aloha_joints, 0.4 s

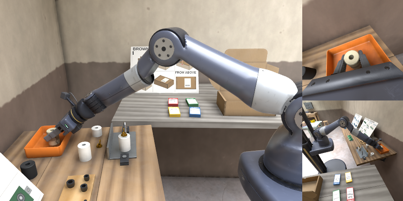R joints 32 74 47 73 22 94, 761 -348 842, 81 -9 -58, -13 -99 -2, 38. Torso joints 488. Base. Camera 482 437 1253, -11 -93 -35, -99 13 -1
[0.562, 1.294, 0.822, 1.268, 0.380, 1.646, 0.35, 0.488, 0.000, 0.000, 0.000]

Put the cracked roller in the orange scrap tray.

[0.562, 1.295, 0.820, 1.263, 0.380, 1.651, 0.59, 0.488, 0.000, 0.000, 0.000]
